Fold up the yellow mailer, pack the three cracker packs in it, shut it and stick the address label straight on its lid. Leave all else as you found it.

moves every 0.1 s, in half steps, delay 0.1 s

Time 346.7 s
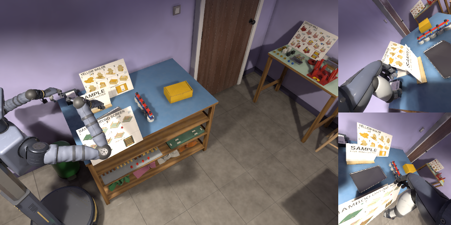C548 R378798521500600500536500593080t515499625i521595626m504594625r487595622l472595607e404802446 L290827583512594532446534423035t515479624i521428625m504428625r488428622l472425609e195823544

L490542541530482486500
L492542540528482486500
L492542540528482486500
L492542540530482486500
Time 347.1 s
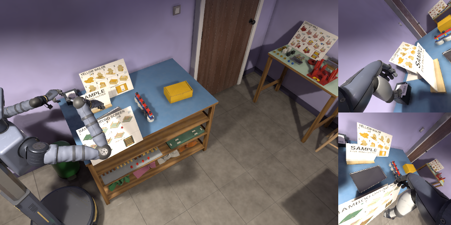C548 R378798521500600500536500593080t515499625i521595626m504594625r487595622l472595607e404802446 L288836593516583553461555426035t515479624i521428625m504428625r488428622l472425609e192831535

L492544540530482486500
L492544540528482486500e521542463
L492542542528480488500e528538468
L492542542530480488500e534538468
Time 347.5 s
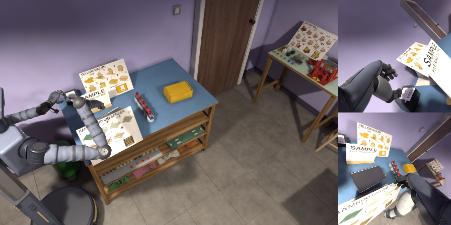C548 R378798521500600500536500593080t515499625i521595626m504594625r487595622l472595607e404801446 L286845602515568571477573435035t515479624i521428625m504428625r488428622l472425609e197840527

L494544542530482486500
L494546540528484486500
L496556540520488490500
L500568541513492495500
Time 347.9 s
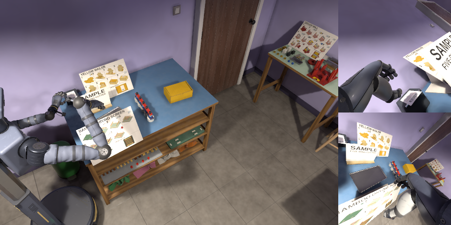C548 R378798521500600500536500593080t515499625i521595626m504594625r487595622l472595607e404801446 L284853611511553584491585448035t515479624i521428625m504428625r488428622l472425609e203846522

L503580542
L504580540502498498500
L503552524
L500518508500500500500
